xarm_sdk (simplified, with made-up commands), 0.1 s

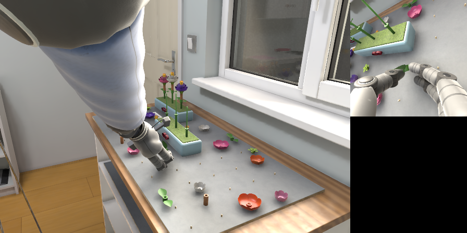R 596 -233 51, 58 42 -70, 2 -87 -50, 13, tips 0 -20 177, 15 9 176, -15 23 178. Base. Camera 262 -943 469, 44 83 -35, 88 -47 0
arm.set_servo_cartesian([595.8, -232.7, 51.5, -144.7, -30.8, -18.3])
arm.set_gripper_position(71)
arm.move_thumb(0.0, -19.5, 176.6)
arm.move_index(15.2, 8.6, 175.9)
arm.move_middle(-15.2, 22.6, 178.0)
base.move(0.0, 0.0, 0.0)

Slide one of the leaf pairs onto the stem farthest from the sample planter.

arm.set_servo_cartesian([595.9, -232.5, 51.6, -144.7, -30.8, -18.3])
arm.set_gripper_position(0)
arm.move_thumb(0.0, -14.6, 175.6)
arm.move_index(15.2, 5.4, 174.6)
arm.move_middle(-15.2, 24.5, 178.0)
